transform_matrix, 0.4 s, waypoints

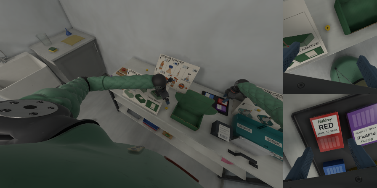R 936 -495 72, 0 1 -100, -99 15 1, 67. L 584 44 271, 25 -24 -94, -71 -71 0, 110. Base. Camera 133 27 894, 53 24 -81, 40 -92 0
right matrix: -0.150 -0.989 -0.004 0.936 -0.989 0.150 0.007 -0.495 -0.006 0.005 -1.000 0.072; gripper: 0.067
left matrix: 0.665 -0.705 0.246 0.584 -0.662 -0.709 -0.243 0.044 0.346 -0.001 -0.938 0.271; gripper: 0.110
base: 0.000 0.000 0.000

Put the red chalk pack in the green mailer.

right matrix: -0.150 -0.989 -0.001 0.936 -0.989 0.150 0.002 -0.501 -0.002 0.002 -1.000 0.025
